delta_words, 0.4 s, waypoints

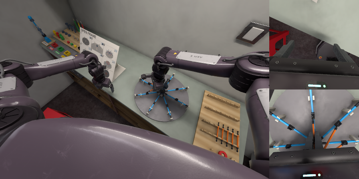R 138 606 360, 0 100 -1, -16 1 99, 4. L -219 652 386, 0 100 0, 96 0 -26, 110. Base. Camera 1480, 0 86 50, 100 0 0

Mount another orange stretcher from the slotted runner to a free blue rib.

R right 2 down 4 close 4 L right 0 tipaway 0 B500500500
